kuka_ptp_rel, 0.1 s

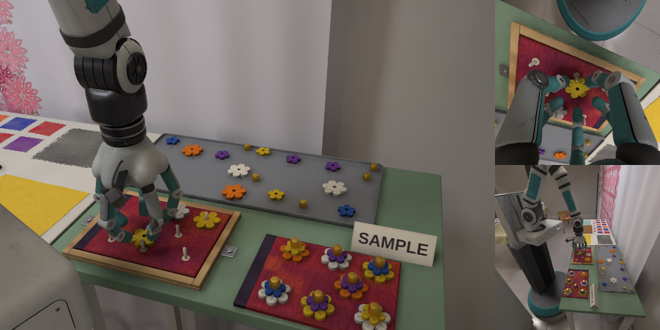R joints -22 22 141 2 17 -60, 365 124 51, 0 1 -100, 18 98 1, 49, tips 0 -33 147, 30 -10 147, 19 26 147, -19 26 147, -30 -10 147. Torso joints 696. Base. Camera 65 -366 491, 63 56 -53, 65 -76 -3

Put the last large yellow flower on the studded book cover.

PTP_REL {A1 -0.20, A2 0.39, A3 -0.19, A4 -0.10, A5 -0.14, A6 0.87}
GRIP(50.3)
